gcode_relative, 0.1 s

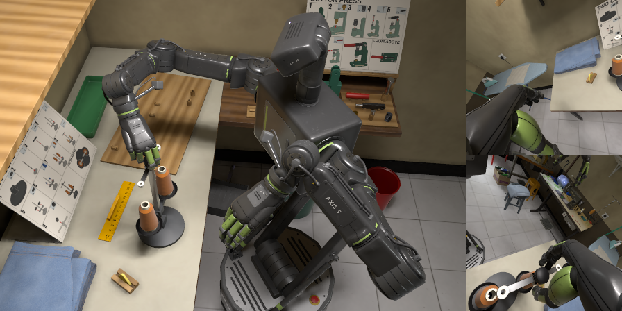R 458 -104 358, 1 -1 -100, -7 100 -1, 37, tips 15 21 124, 24 72 125, 6 73 125, -10 40 65, -21 39 59. L 343 257 447, 0 -1 -100, -100 0 0, 96, tips 15 12 123, 21 -106 124, 4 -106 125, -13 -107 122, -28 -104 102. Base. Camera 633 724 1311, -31 -58 -75, -89 45 2

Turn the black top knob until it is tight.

T1 G91 G1 X-0.3 Y0.5 Z0.1 A0.2 B0.1 C12.1 S28.2
T1 M100 (thumb) 0.0 2.5 0.0
T1 M100 (index) 0.0 -2.0 0.0
T1 M100 (middle) 0.0 -1.9 0.0
